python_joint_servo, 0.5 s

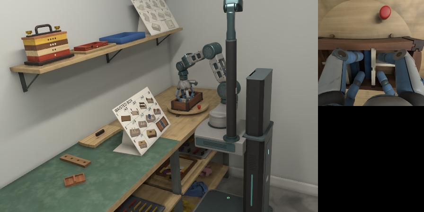R joints 88 -75 19 103 7 56 -63, 438 -274 84, 1 -7 -100, 71 70 -4, 56, tips 0 -39 157, 36 0 157, 0 35 157, -37 0 157. Torso joints 579. Base. Camera -528 1540 817, 52 -78 -35, -85 -52 -9
arm.servo_j([1.531, -1.312, 0.329, 1.804, 0.114, 0.982, -1.097])
arm.gripper.move(0.056)
arm.move_thumb(0.000, -0.039, 0.157)
arm.move_index(0.036, 0.000, 0.157)
arm.move_middle(0.000, 0.035, 0.157)
arm.move_ring(-0.037, 0.000, 0.157)
torso.move(0.579)
base.move(0.000, 0.000, 0.000)

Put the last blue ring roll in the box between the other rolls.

arm.servo_j([1.511, -1.290, 0.279, 1.769, 0.131, 1.067, -1.118])
arm.gripper.move(0.062)
arm.move_thumb(0.000, -0.040, 0.158)
arm.move_index(0.040, 0.000, 0.158)
arm.move_middle(0.000, 0.041, 0.158)
arm.move_ring(-0.040, 0.000, 0.158)
